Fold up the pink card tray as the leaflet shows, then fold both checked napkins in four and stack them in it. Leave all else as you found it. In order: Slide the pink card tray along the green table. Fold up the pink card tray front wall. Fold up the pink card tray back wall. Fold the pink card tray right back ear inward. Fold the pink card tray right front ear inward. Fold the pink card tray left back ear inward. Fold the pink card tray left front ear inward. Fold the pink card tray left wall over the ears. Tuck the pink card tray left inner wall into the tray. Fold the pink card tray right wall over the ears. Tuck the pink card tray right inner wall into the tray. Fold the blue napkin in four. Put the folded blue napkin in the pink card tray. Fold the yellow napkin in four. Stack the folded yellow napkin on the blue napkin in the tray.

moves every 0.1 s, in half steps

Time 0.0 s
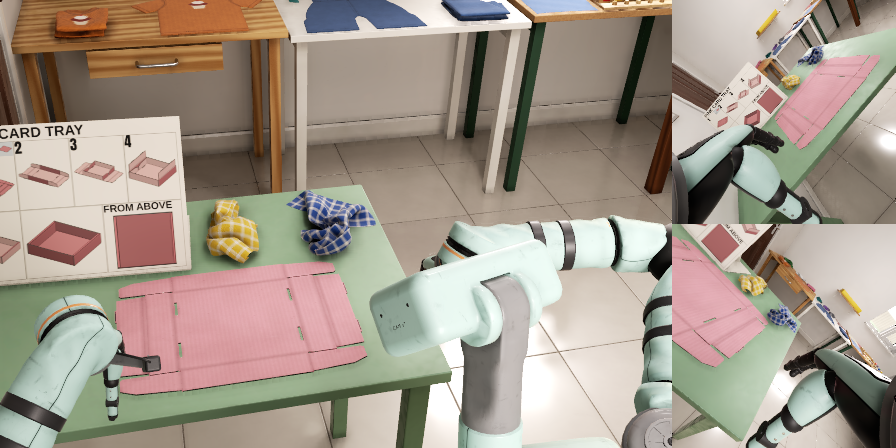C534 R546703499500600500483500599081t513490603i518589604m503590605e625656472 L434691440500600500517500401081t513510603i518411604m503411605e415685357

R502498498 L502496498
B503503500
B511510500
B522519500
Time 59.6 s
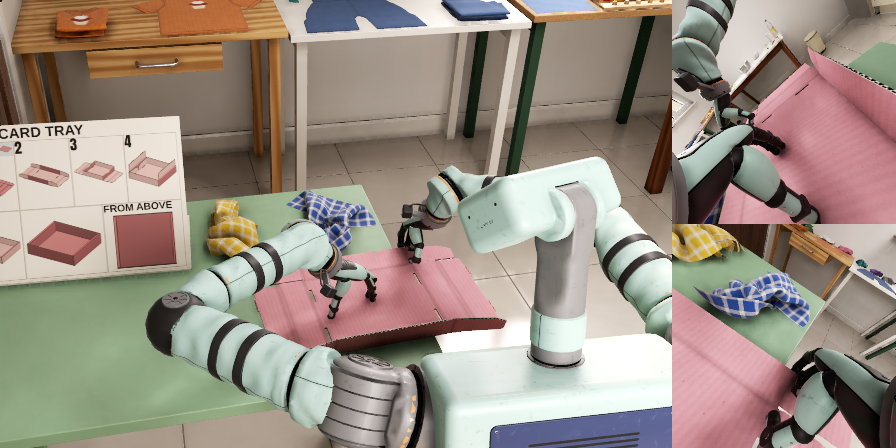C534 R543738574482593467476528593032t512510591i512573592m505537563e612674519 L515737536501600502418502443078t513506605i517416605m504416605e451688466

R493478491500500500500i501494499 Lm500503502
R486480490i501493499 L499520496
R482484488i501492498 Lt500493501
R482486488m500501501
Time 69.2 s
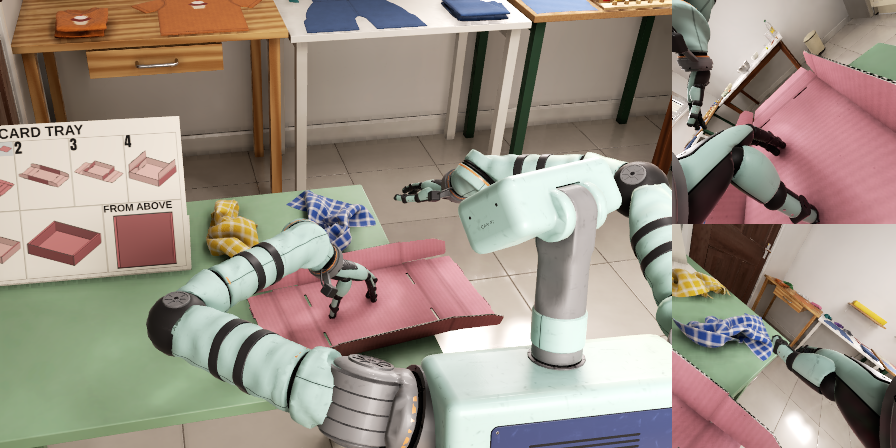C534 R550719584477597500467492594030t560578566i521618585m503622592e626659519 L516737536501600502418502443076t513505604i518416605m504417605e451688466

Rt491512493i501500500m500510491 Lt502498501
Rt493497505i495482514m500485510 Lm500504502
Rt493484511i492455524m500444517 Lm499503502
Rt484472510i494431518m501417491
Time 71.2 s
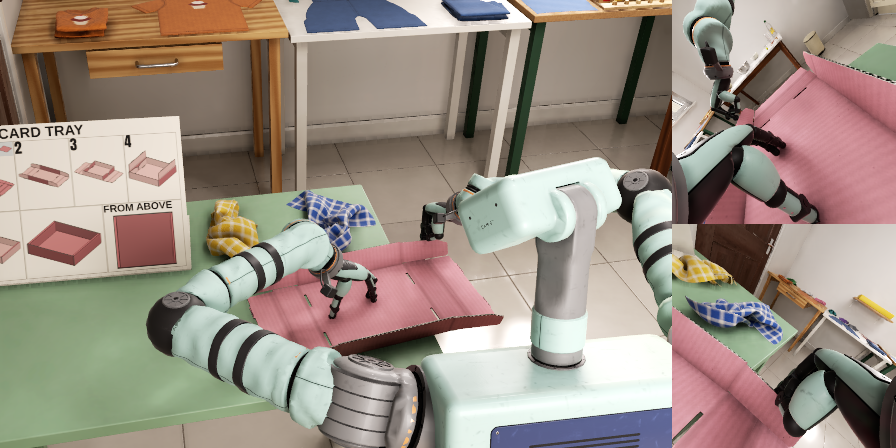C534 R553730579476597497466494594000t518537568i515540605m505536562e629663520 L516737536501600502418502443076t513505605i518416605m503417605e451688466

R511498474 Lt502502499m500499501
R509498475 Lm500498501
R508500473498500500500
R506498467i499500500
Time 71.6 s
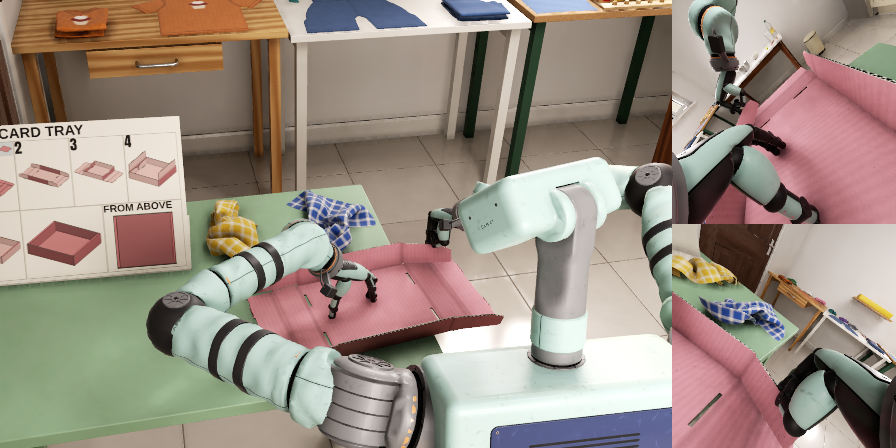C534 R555730573476597497466494594000t518537568i515540605m505536562e633660519 L516737536501600502418502443077t513505604i518416605m504416605e451688466

R498496456 Lt501502500
R489496453
R480496456 Lm499497502
R469496464
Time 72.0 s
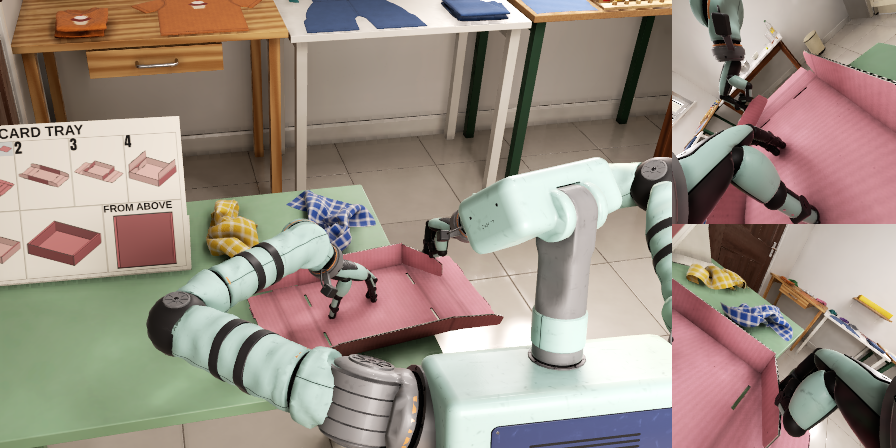C534 R552729564476597497466494594000t518537568i514542605m505536562e633656518 L516737536501600502418502443077t513506604i518416605m504417605e451688466

R458498474
R455498482i500498499
R458498492 Lm499496501
R461500497
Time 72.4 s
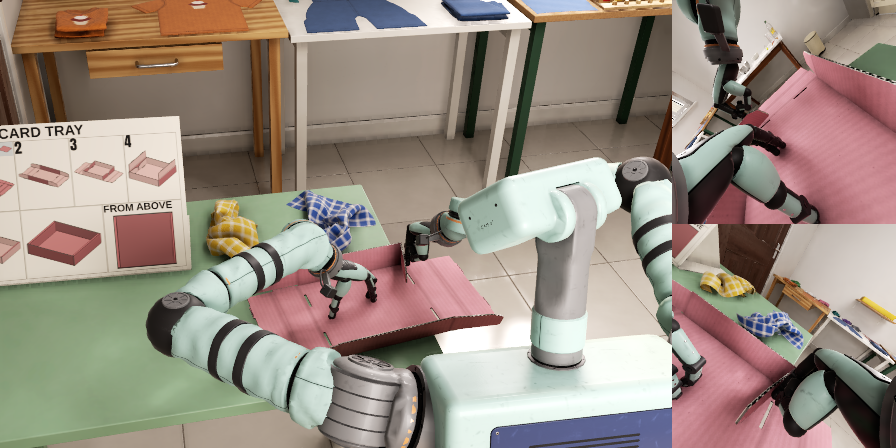C534 R543729560476597497466495594000t518537568i515540604m505536562e626657518 L516737536501600502418502443077t513505605i518416605m504416606e451688466

R466500503i500498499
R469502508i500499500
R471502512
R479500511i500499500 Lm499496500
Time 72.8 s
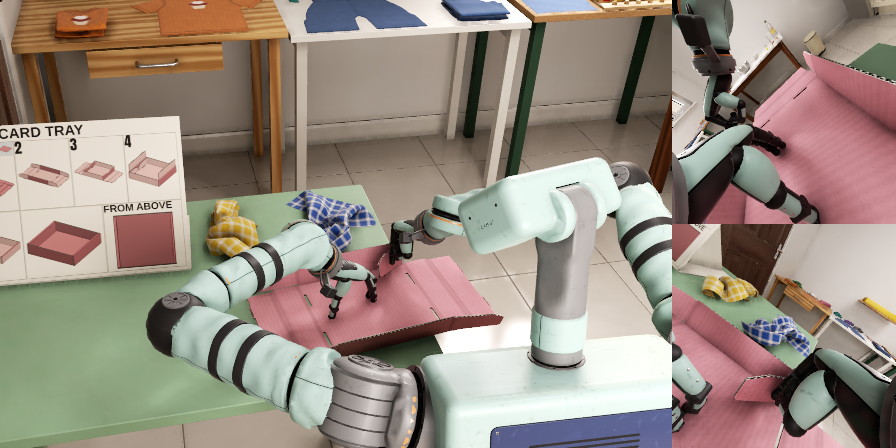C534 R535729562476597496466495594000t518537568i515539604m505536562e619659518 L515737536501600502418502443077t513505605i518416605m504416606e451688466

R491500505i499501500 Lt501503499
hold
Lm499495501
hold
R512498496 Lt501502500
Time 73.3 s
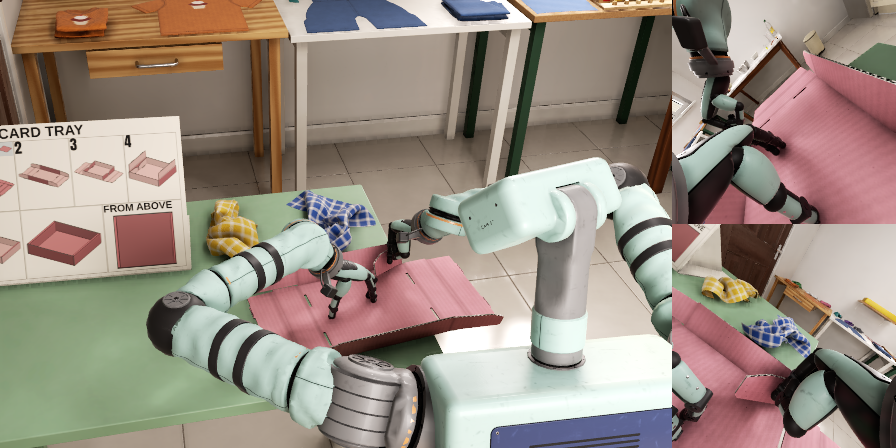C534 R535730562476597497466495594000t518537568i515538604m505536562e618659518 L515737536501600501418502443077t513506604i518416605m503416605e451688466

R533492489 Lt501501500
R547488491 Lt501501500
R551486501i500501500
R548484514
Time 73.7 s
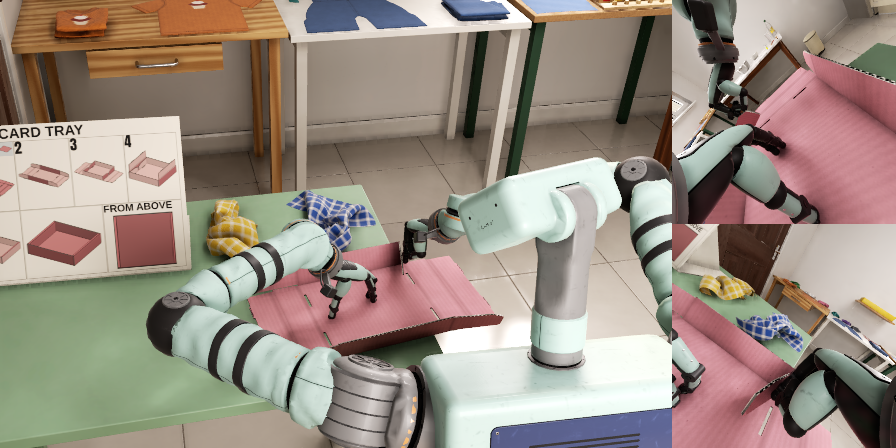C534 R543727561475597497466494594000t518537568i515538604m505536562e626656518 L515737536501600502418502443077t513505605i518416605m503416605e451688466

R544482526 Lt501501500
R539476519i500503501 Lm499495501
R536472495500502500500e529472490
R535470477i500501500e532468485
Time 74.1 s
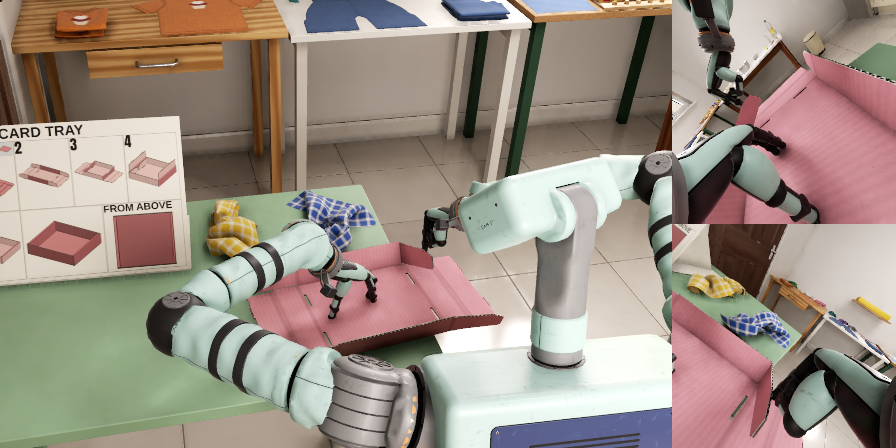C534 R552722563475597497467494594000t518537568i515539604m505536562e634652517 L515737536501600502418502443077t513505605i518416605m504416605e451688466

R535470473i499501500
R533478463
R533492445499500496500i500501500
R533500433
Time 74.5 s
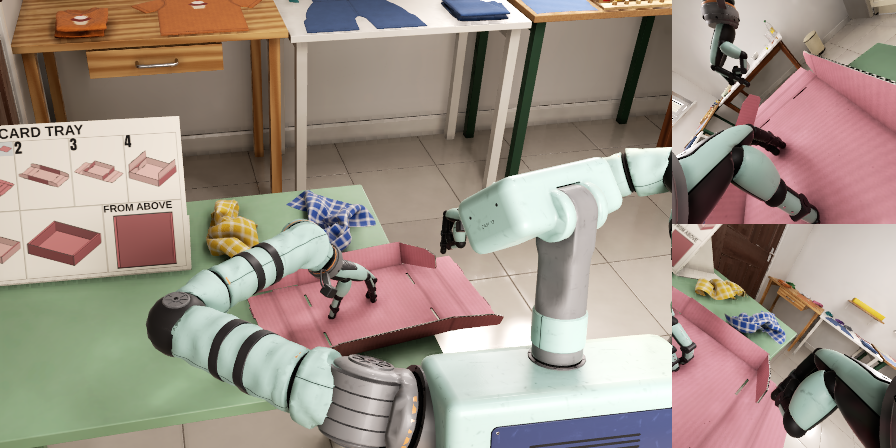C534 R560718554476597498467494594000t518537568i515538604m505536562e643646513 L515737536501600502418502443077t513505605i518416605m503416605e451688466

R533502429499500496500 Lt501502499m499494501
R533502429501500494500i500501500
R533504429
R531504429499500494500
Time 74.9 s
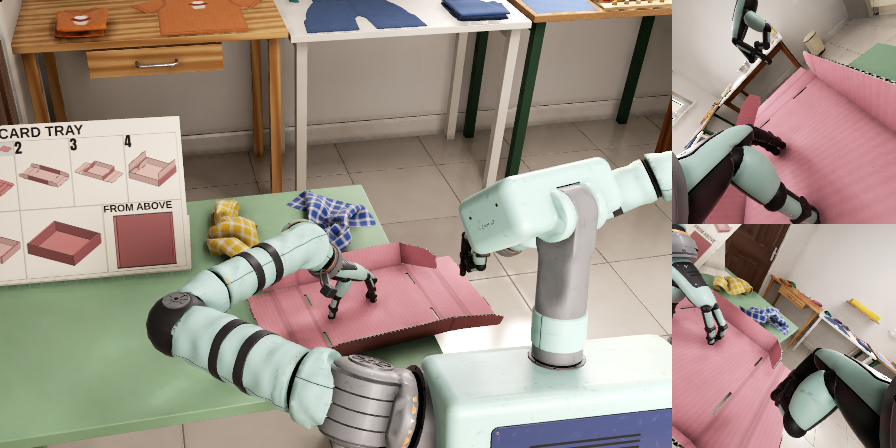C534 R567718538479598499467493594000t518537568i515537604m505536562e650642509 L515737536501600502418502443077t513506604i518416605m503416605e451688466

R533504429499500494500i500501500
R529508431499500496500
R520516437e497494496
R516524439 Lt501501500
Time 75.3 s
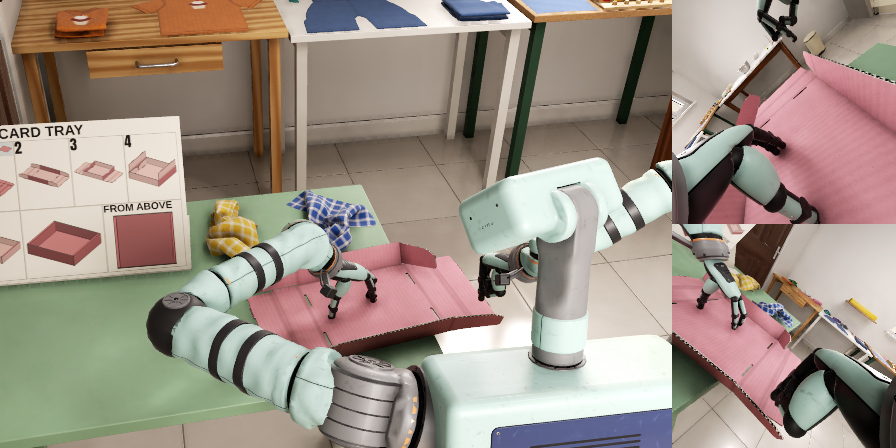C534 R573720523481598500467494594000t518537568i515537604m505536562e652640507 L515737536501600502418502443078t513506604i518416605m503416605e451688466

R514526442 Lt501500500
R510518456e480494503
R505508481e484488498 Lt501499501
Re494496499
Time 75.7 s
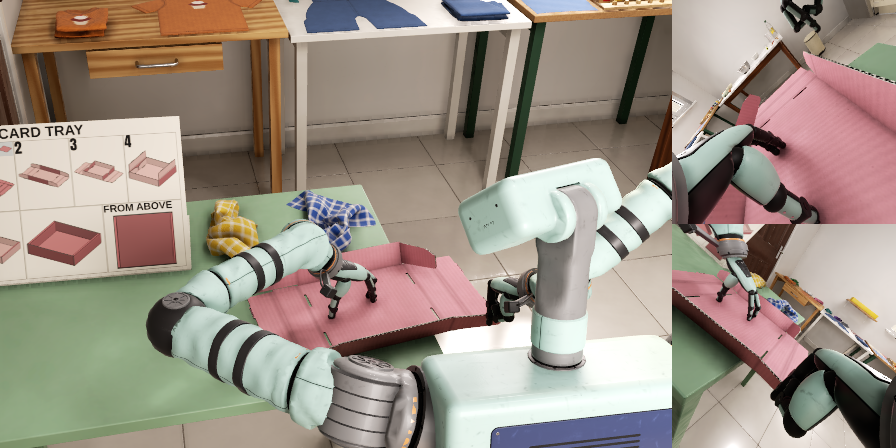C534 R575724514481598500467494594000t518537568i515537604m505536562e649639508 L515737536501600502418502443078t513506604i518416605m503416605e451688466

Lt501498501
hold
R499510504 Lt501499500
R495530509498498498500
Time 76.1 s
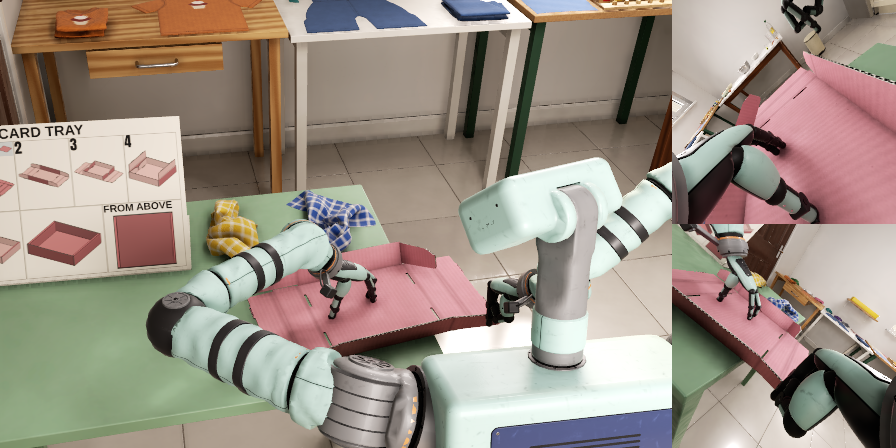C534 R575726514482598499467494594000t518537568i515537604m505536562e649640509 L515737536501600502418502443077t513505605i518416605m503415605e451688466

R495532519 Lt501500500
R496516529
R499504535
R499500535 Lt501500500
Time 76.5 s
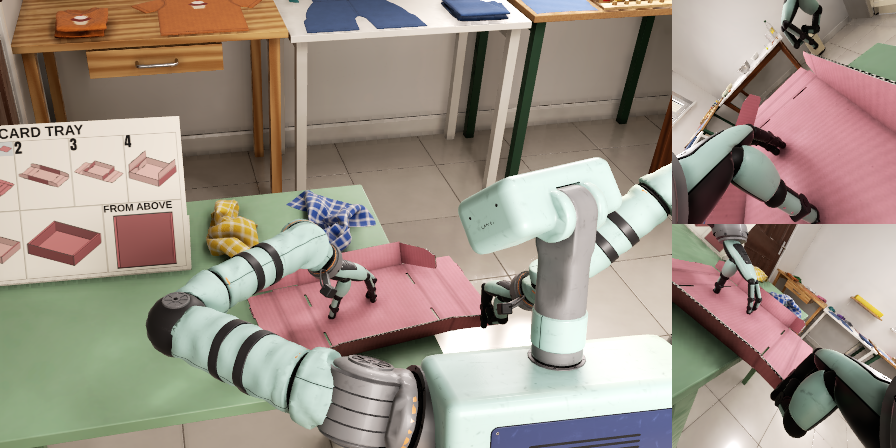C534 R574730519482598498466495594000t518537568i515537604m505536562e648644511 L515737536501600502418502443077t513505605i518416605m504415605e451688466

R496500533
R492500529
R489498526i500501500 Lt501501500
R489498526 Lm499494500
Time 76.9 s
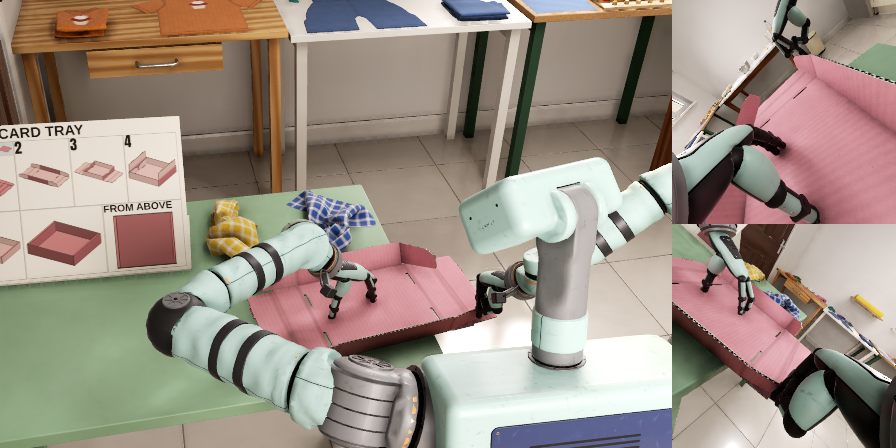C534 R573730526482598498466495594000t518537568i515537603m505536562e648645511 L515737536501600502418502443077t513505605i518416605m504415605e451688466

R482498529i499502501
R470496530
R461496526i499503501
R456496516i499504501
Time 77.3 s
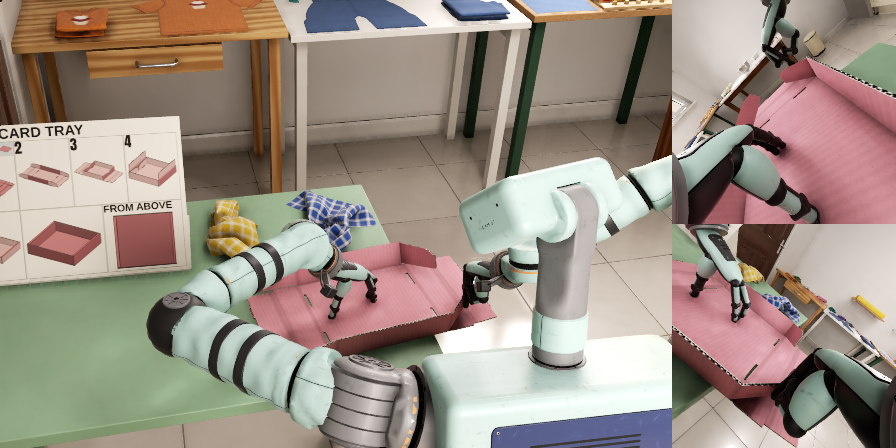C534 R567730532482598498466496594000t518537568i515538604m505536562e644645513 L515737536501600502418502443077t513505605i518416605m503416605e451688466

R452496505i499504501 Lt501501500
R453496494i499504501
R458496486i499505501e452496501
R463498479 Lt501502500
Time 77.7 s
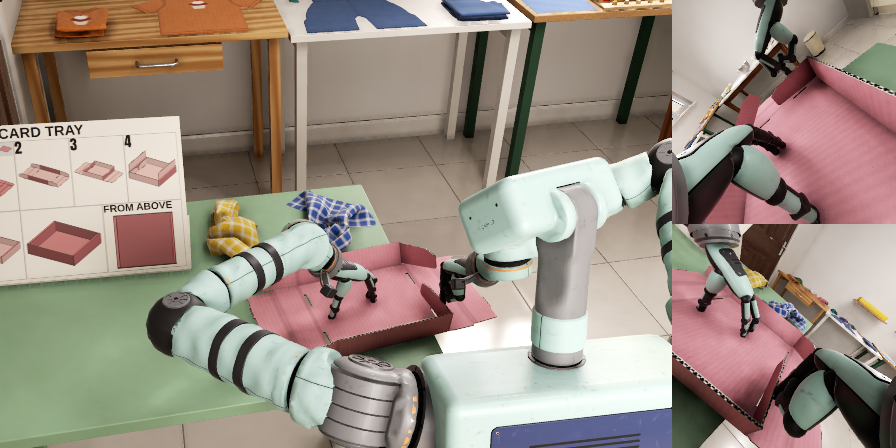C534 R556729531482598498466496594000t518537568i515539604m505536562e633645514 L515737536501600502418502443077t513505605i518416605m504416605e451688466

R470500474
R476500475i499505501
R483502476
R486502474
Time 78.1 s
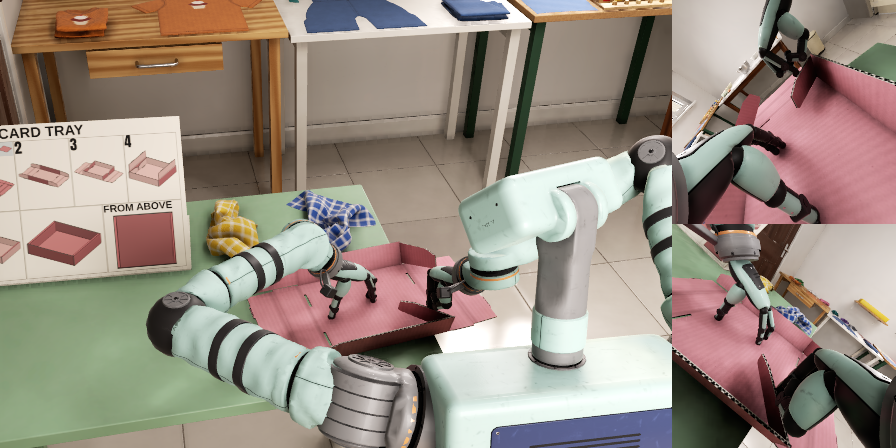C534 R551729525482598499466495594000t518537568i514541605m505536562e627644513 L515737536501600502418502443078t513506605i518416605m504415605e451688466

R490500475
R496498482 Lt500502499m498494501
R499500490
hold
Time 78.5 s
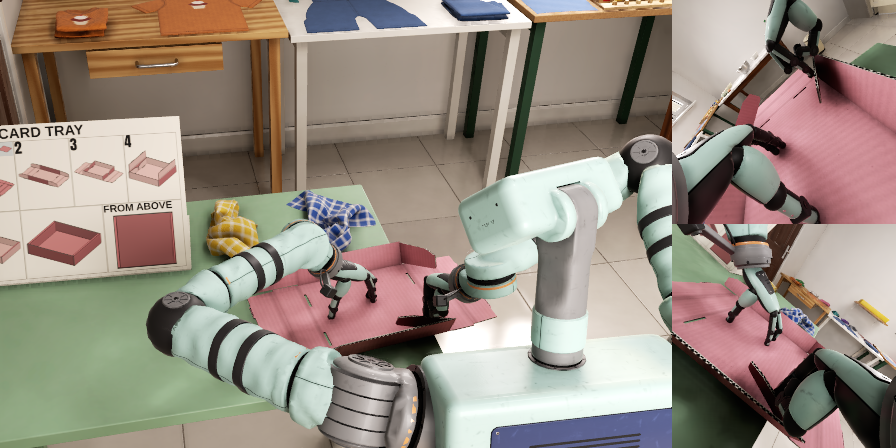C534 R549729521482598499466495594000t518537568i514542605m505536562e624644513 L515737536501600502418502443078t513506604i518416605m503415605e451688466

hold
Ri499503500
hold
R508496513i499502500 L497510496494498503500t500493501i500505500m500504501
R519490538 L493492493495494505500m500505501
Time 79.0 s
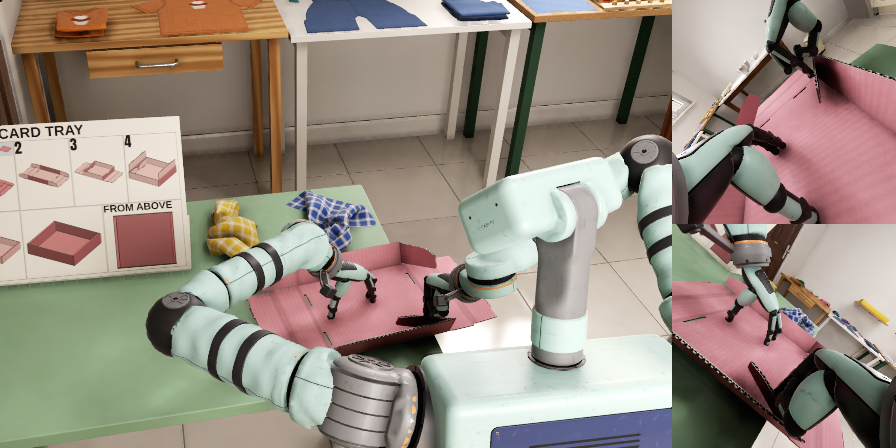C534 R550729522482598498466495594000t518537568i514541605m505536562e625644513 L515737535501600501418502443077t512505604i518417606m503414605e451687466

R533482546500502500500 L491472491495492505500m500505500
R545472534i500501500 L490456489497494505500t500496500i500504500m500504500
R541468519502498500500 L485456492498494502500t500497500i500504500m500504500
R526470511502492498500 L476464501500492500500t500497500i500504500m500505500
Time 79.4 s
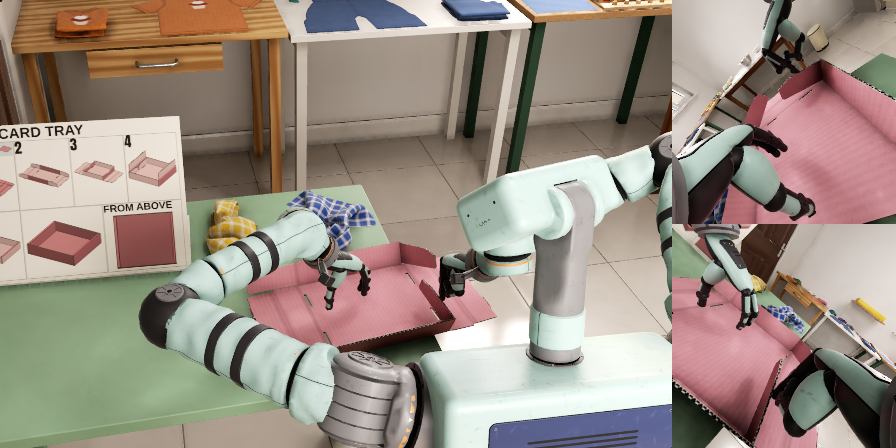C534 R557724531482598499466495594000t518537568i515539604m505536562e636641512 L512729534499600499421498439064t513498605i518423606m503420605e449682463

R509474509501486496500i500501501 L467470511502492498500t500497500i500504500
R495480511501482494500 L464474515502492498500t500497500i500504500m500505500
R488484512501478492500i500501500 L464478517502492498500t500497500i500504500m500505500
R486484512503478494500 L464484517502492498500t500497500i500504500m500505500
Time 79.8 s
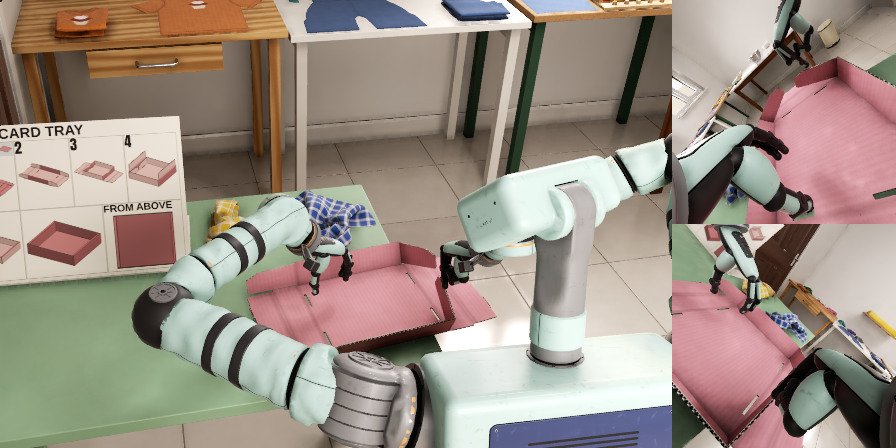C534 R557720533487599498453496588000t518537568i515540604m505536562e638638510 L504724538501600500425501434056t513495605i518428606m503426605e448680460

R487484508503478494500 L462492517502490500500t500497500i500504500m500505500
R487488506503478494500 L462496519502488500500t500497500i500505500m500505500
R486492504501478496500 L463498521502488500500t500497500i500505500m500505500
R486496500502478498500 L461500522502488500500t500496500i500505500m500505500
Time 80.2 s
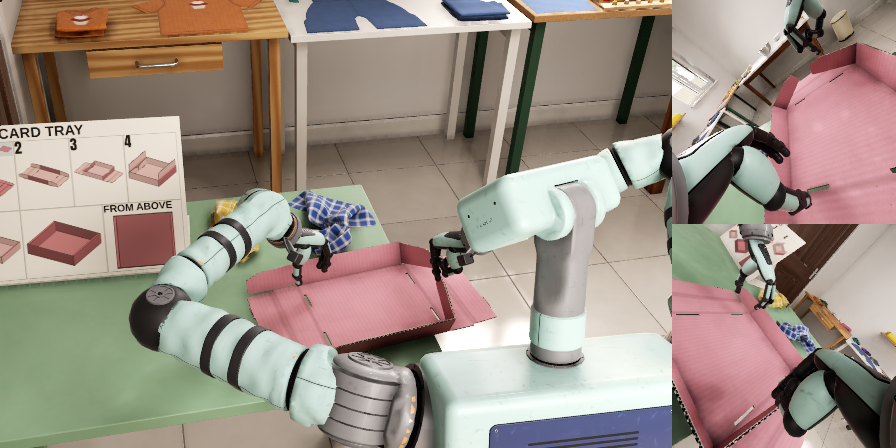C534 R554717535493600498438497579000t518537568i515540604m505536562e636637509 L495723542502600501431502428046t513492605i518434606m503432606e448680460

R486498498502476498500 L461500522502488500500i500505500m500505500
R486498498502476498500 L463498521502488500500t500496500i500506500m500506500
R486498498502478498500e486502502 L462498519502488500500t500496500i500506500m500505500
R486498498502478498500e482504502 L462500519502488500500t500496500i500506500m500506500
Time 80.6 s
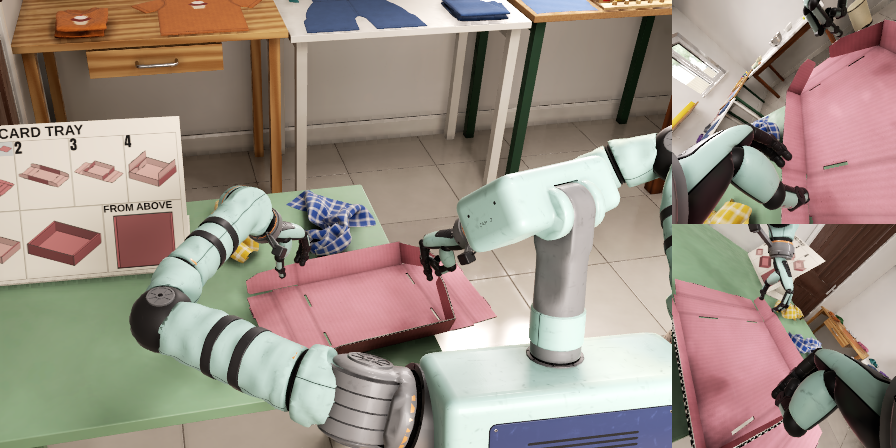C534 R550717535495600498425498566000t518537568i515540604m505536562e634637509 L486723548503600503438504422035t513488605i518440606m503439606e447680460

R486498500502478498500e486506504 L463502523502488500500t500495500i500506500m500506500
R488500498502476498500 L467502527502488502500t500495500i500506500m500506500
R488500498502476498500 L474504530502490502500t500494500i500506500m500506500
R488498498502478498500 L481506535502492500500t500494500i500506500m500506500
